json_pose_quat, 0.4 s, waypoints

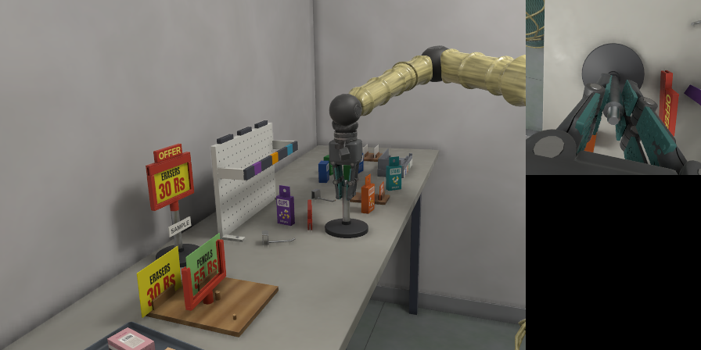R 572 -320 117, 0 0 -100, 95 -31 0, 17. Base. Camera 547 1018 539, 18 -95 -26, -98 -18 -6
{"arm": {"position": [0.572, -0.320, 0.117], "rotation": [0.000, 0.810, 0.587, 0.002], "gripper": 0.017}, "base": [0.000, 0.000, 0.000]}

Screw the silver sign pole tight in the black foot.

{"arm": {"position": [0.573, -0.321, 0.113], "rotation": [0.001, 0.809, 0.588, 0.004], "gripper": 0.033}}
